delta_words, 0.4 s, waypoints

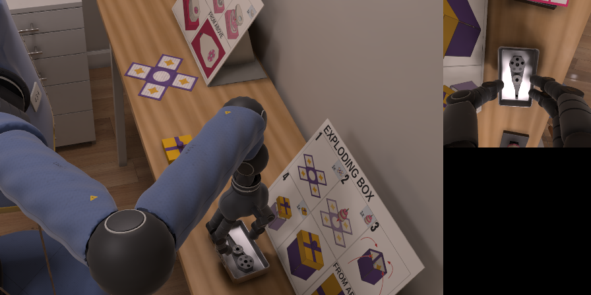R 115 1177 892, 1 100 0, -90 1 -43, 50, tips 0 -38 177, 15 34 178, -15 35 179. Base. Camera 1239, 5 71 71, 100 -6 0

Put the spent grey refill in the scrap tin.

R left 35 up 53 away 14 tipaway 0 open 30t500485500i500516500m500515500 B500500500
